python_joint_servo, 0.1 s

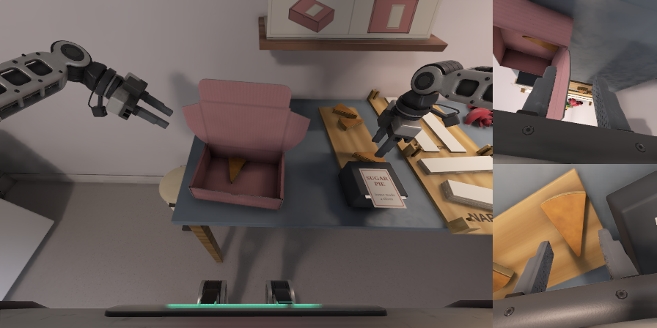R joints 90 59 -107 78 94 -74 -55, 488 -399 81, 0 0 -100, -96 28 0, 53. L joints 74 52 -77 72 124 -74 -78, 524 224 159, 1 -70 -71, 100 2 0, 42. Torso joints 403. Base. Head 0 53. Camera 114 0 488, 60 0 -80, 0 -100 0
right.servo_j([1.569, 1.029, -1.866, 1.361, 1.634, -1.284, -0.968])
right.gripper.move(0.053)
left.servo_j([1.292, 0.905, -1.349, 1.248, 2.167, -1.291, -1.356])
left.gripper.move(0.042)
torso.move(0.403)
base.move(0.000, 0.000, 0.000)
head.move(-0.002, 0.926)

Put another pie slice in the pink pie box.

right.servo_j([1.508, 1.019, -1.865, 1.322, 1.625, -1.221, -1.020])
